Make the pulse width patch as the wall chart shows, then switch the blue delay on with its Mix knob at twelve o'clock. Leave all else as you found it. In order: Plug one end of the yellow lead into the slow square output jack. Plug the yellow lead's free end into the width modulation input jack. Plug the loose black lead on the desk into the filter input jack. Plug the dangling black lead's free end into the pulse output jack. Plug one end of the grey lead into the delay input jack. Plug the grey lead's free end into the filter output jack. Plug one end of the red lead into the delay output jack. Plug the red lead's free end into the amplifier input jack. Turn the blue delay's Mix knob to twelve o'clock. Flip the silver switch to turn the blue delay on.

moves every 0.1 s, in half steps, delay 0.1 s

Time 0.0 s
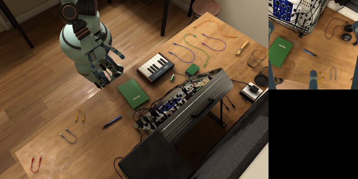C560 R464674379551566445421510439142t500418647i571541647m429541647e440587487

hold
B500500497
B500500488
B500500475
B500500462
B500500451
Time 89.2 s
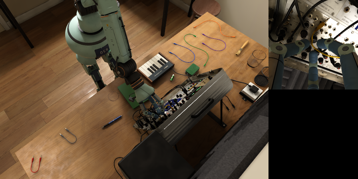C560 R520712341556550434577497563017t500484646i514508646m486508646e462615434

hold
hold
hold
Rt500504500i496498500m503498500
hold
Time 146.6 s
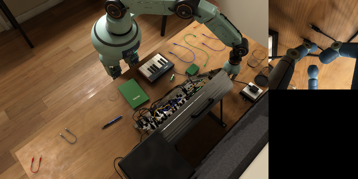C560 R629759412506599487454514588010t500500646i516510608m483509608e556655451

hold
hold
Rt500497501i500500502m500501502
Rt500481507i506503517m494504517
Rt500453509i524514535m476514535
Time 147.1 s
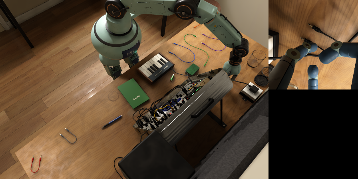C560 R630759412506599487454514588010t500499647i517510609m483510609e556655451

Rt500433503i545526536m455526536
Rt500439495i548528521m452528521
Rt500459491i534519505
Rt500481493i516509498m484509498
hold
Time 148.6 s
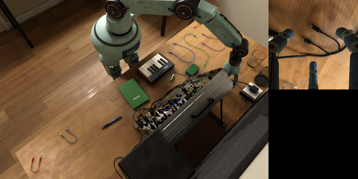C560 R630759412506599487454514588082t500455654i544525653m456526653e556655451

Rt500507498i489493499m511493499
Rt500509497i492495498m509495498
Rt500508497i495497498
Rt500508497i495498498m505498498
R500502500t500499492i500501487m500500487
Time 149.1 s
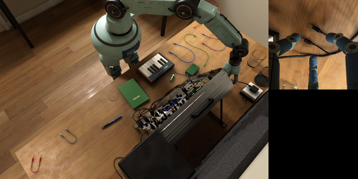C560 R630759412506599487454514588052t500467650i530517651m470517651e556655451

R499510502502498499500t500500488i498499482m502499482
R499516504502496499500t500499484
R496518505500494500500t500502489i497498492m503498492
R499514504500494500500t500505494i493496498m507496498
R499508502i495497499m505497499
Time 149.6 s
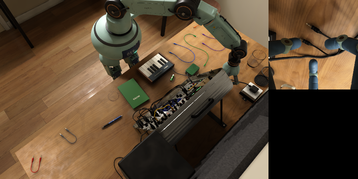C560 R629762413507599488451514586044t500469633i526515633m475515633e556656451

Rt500504500i495497500m505497500
Rt500505500i495497500m504497500
Rt500507500
Rt500504498i497498498m503498498
Rt500501500i499499500m502499500
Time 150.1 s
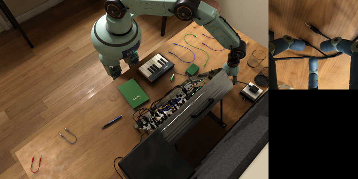C560 R629763413507599488450514586027t500478633i518510633m482510633e556656450

Rt500501499i496497498m504498498
Rt500506497i490494494m510494494
Rt500501499i499499499m502499499
Rt500500501i503502502m497502502
Ri506504504
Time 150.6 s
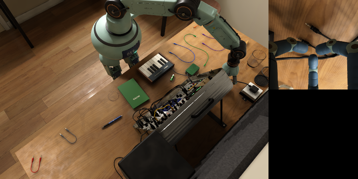C560 R629763413507599488450514586015t500481631i512507629m488507629e556656450

hold
hold
R494512490
R488524482
R487530480
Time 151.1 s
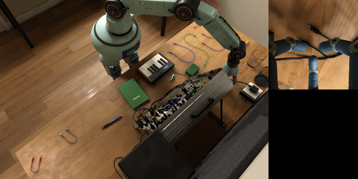C560 R628764412507599488450514586024t500480632i517510633m483510633e556658449

R488528482
R493526488
R497522495
R500512500
hold
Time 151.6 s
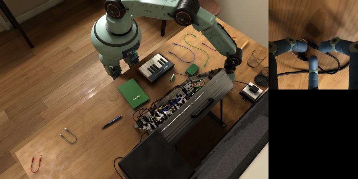C560 R626771409507599489450513586024t500480632i517510633m483510633e556662447

hold
R500502500
R500506500
R500508500
R500510500
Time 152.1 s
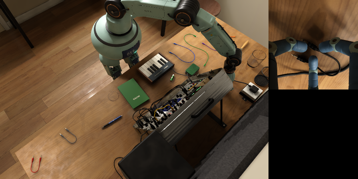C560 R626772409507599488450514586024t500480632i517510633m483510633e556662447

R500512500
R500512500
R500510500
R500500500t500500501
hold
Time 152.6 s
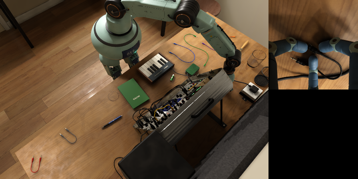C560 R627774409507599488450514586023t500480631i517510633m483510633e556664447

Rt500500502
hold
hold
hold
hold
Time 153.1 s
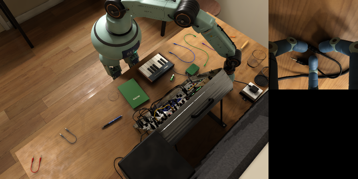C560 R627773409507599488450514586023t500480633i517510633m483510633e556664447

R498502501i496497500m504498500
Rt500499500
Rt500500499i496497500m504497500
R500504500t500500499i495498500m504497500
Ri495498500m504497500
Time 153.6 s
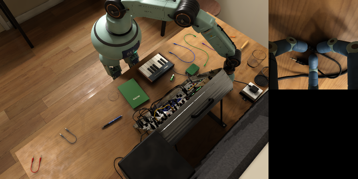C560 R626774409507599488450514586018t500480632i513507633m487508633e556663447

Rt500500501i495498500m505498500
R500504500i500500499m505498500
Rt500502500i497498498m503499498
Rt500504499i495497496m504498496
Ri494497496
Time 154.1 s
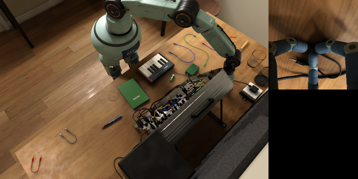C560 R626774409507599488450514586014t500480632i511506633m490506633e556664447

Rm505497496
Ri493496496m506497496
Rt500504498i493495495m507496495
hold
Rt500505498i491495494m508495494
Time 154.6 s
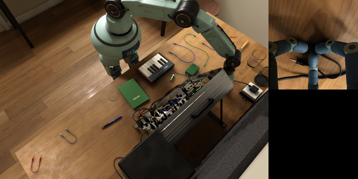C560 R626774409507599488450514586013t500481631i511506633m489506633e556664447

hold
Rt500506498i490494493m509495493
Rt500507497i489494492m510494492
R500500500
R500490500t500508497i488493491m512494491
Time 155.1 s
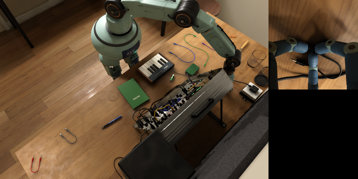C560 R626774409507599488450514586013t500481631i510506633m489506633e556664447

R500476500
R500464500t500507496
R500462500t500506496i490495493m510495493
R500464500
R500472500
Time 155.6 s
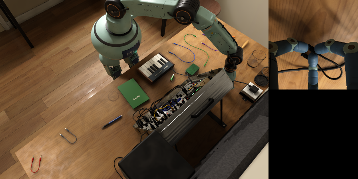C560 R626766409507599488450514586012t500481632i510506633m490505633e555657448

R500484500
hold
hold
hold
Rt500503500
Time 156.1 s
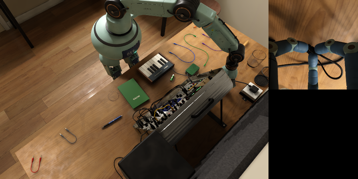C560 R626763409507599488450514586012t500481632i510506633m490505633e555656448

Rt500504504i493497495m508496494
hold
hold
Rt500505501m508498495
Ri493498496
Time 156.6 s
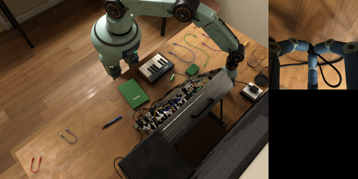C560 R626763409507599488450514586010t500483637i510505632m490504632e555656448

Rt500505500
hold
hold
hold
hold
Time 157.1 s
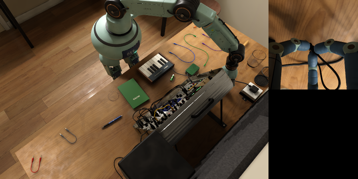C560 R626763409507599488450514586009t500484639i510505632m490505632e555656448

R505492505502510494500
R508484508504520486500
R509478511505526483500
R509474513506530479500
R510470515508534477500
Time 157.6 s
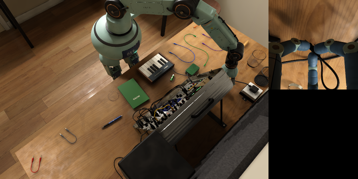C560 R628760411516598489466516593009t500484639i510505632m490505632e553649449

R508466515509540475500
R506464516512544472500
R505460518512546470500
R504458518515550469500
R502456517517552467500
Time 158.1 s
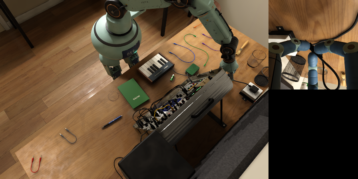C560 R631750415536592488509510599009t500484639i510505632m490505632e547635451

R497452518518556465500
R495450519518556465500
R491448518518558464500
R487450517521558462500
R485448519521558460500
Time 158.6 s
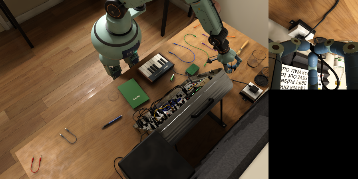C560 R630736419557579477557482580009t500484639i510505632m490505632e539621457

R483446518522558456500
R479448517522554456500
R477448517522552456500
R473450515520550456500
R471452515518548455500
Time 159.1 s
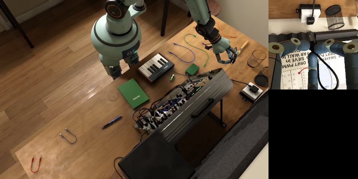C560 R625721424569560459572441536009t500484639i510505632m490505632e533611464

R472454513516546455500
R470456511516542457500
R470458512514538456500
R470462512512534458500
R472466511509530459500
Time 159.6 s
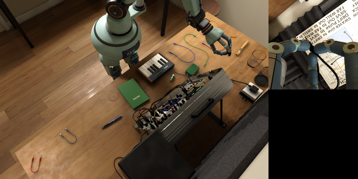C560 R616708427569538438548412499009t500484639i510505632m490505632e531608471

R473468509509528461500
R475472508506524462500
R477474508506520464500
R479478507503518468500
R480480505501516473500
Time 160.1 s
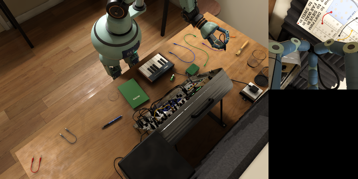C560 R609699429563519425512402485009t500484639i510505632m490505632e533608476

R482484504502514478500
R486486505501510480500
R493492504499506487500
hold
hold
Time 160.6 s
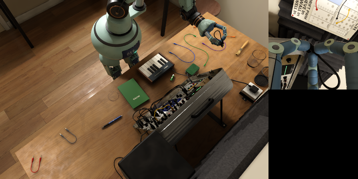C560 R605695430558509419493401484009t500484639i510505632m490505632e535609478

hold
hold
hold
B500499500
B499496500
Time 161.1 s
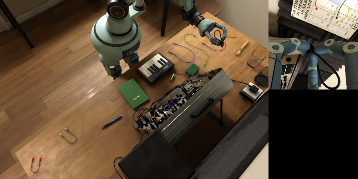C560 R605695430558509419494401484009t500484639i510505632m490505632e535609478

B497492500
B496489500
B495486500
B494482500
B494479500
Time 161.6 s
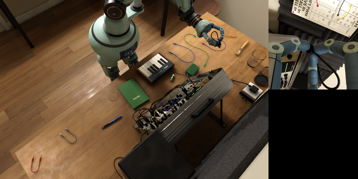C560 R600695428558509419494401484009t500484639i510505632m490505632e528609475

B493476501
R499500498 B491474501
B490471500
B490469500
B490467500
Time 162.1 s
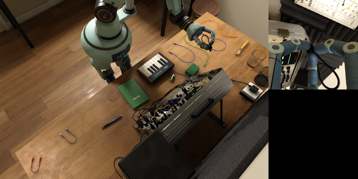C560 R586695422558509419494401484009t500484639i510505632m490505632e514609469

B489465500
B488463500
B488462501
B488462501
B487462501
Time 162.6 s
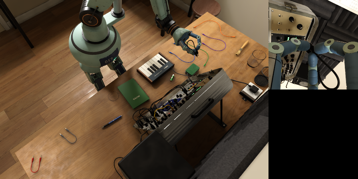C560 R567695414559509420494401484009t500484639i510505632m490505632e494609461

B487462500
B488462500
B488462500
B488463501
B488464501
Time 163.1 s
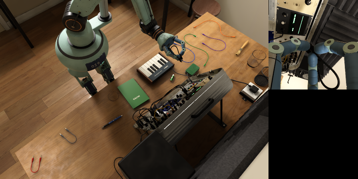C560 R547695406559509420494401484009t500484639i510505632m490505632e474609453

B489466500
B490469500
B491471500
B491473500
B492475500
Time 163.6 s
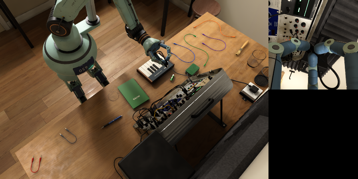C560 R529695399559509420494401484009t500484639i510505632m490505632e457609446

B493478501
B494481501
B495484500
B496488500
B497491500
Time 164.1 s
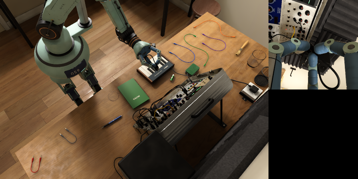C560 R519695394559509420494401484009t500484639i510505632m490505632e448609442

B498495500
hold
hold
hold
hold
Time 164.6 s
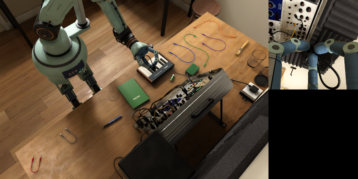C560 R517695394559509420494401484009t500484639i510505632m490505632e447609441

hold
hold
R511510489
R522520473
R529530462
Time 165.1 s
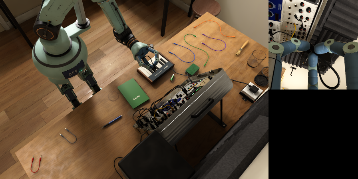C560 R519696392559509420494401484009t500484639i510505632m490505632e449612440

R534532460
R537534456
R537534456
R537534456
R535532458
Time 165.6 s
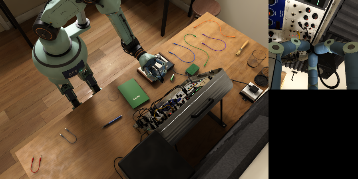C560 R528705380559509420494401484009t500484639i510505632m490505632e457622433

R528528466
R520520474
R510510486
hold
hold
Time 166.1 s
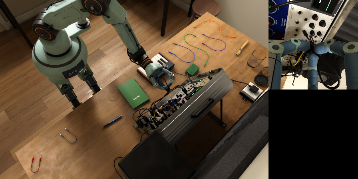C560 R534711373559509420494401484009t500484639i510505632m490505632e460627429

hold
hold
R508506494
R514512485
R517516482
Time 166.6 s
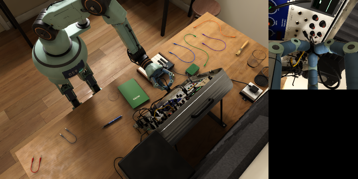C560 R535712372559509420494401484009t500484639i510505632m490505632e460629428

R518516480
R518516480
R518514480
R516514482
R514512485
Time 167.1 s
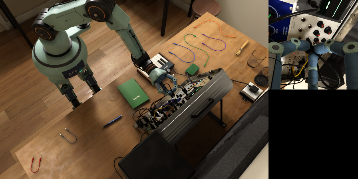C560 R540716367559509420494401484009t500484639i510505632m490505632e463634425

hold
R502502499
hold
hold
hold
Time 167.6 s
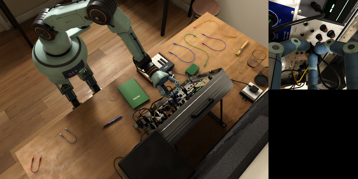C560 R542717366559509420494401484009t500484639i510505632m490505632e464635425

R502504499
R505506497
R507508498
R507508498
R507506496
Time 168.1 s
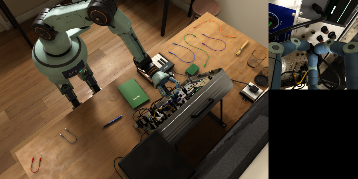C560 R543719365559509420494401484009t500484639i510505632m490505632e464637425

R505504495
R504504495
R502502494
R500500494
R500500494
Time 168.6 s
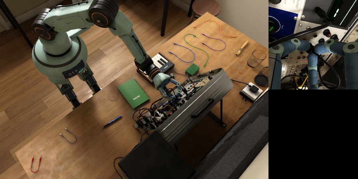C560 R544719364559509420494401484009t500484639i510505632m490505632e465638424

R500500494
R502502494
R501504498
R499506502
R499506502
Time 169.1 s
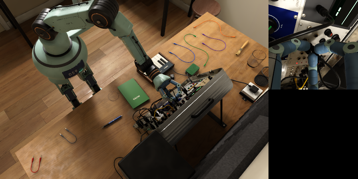C560 R544720363559509420494401484009t500485639i510505632m490505632e465639423

R499506502
R499508502
R499510504
R501508502t500502500
R502508501
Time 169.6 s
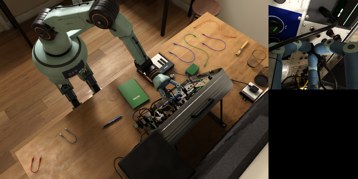C560 R543721364559509420494401484007t500488638i510504632m490505632e465640424

R503508497
R505508495t500501501
R507506491t500502502
R507508490i494499497m506498497
hold
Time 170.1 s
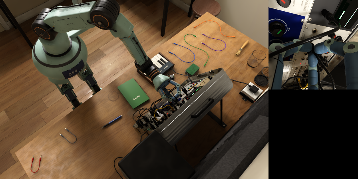C560 R544722363559509420494401485006t500489640i510504632m490505632e466641423

Rt500501501
R502500499t500502502
hold
Rt500503501
Rt500503501
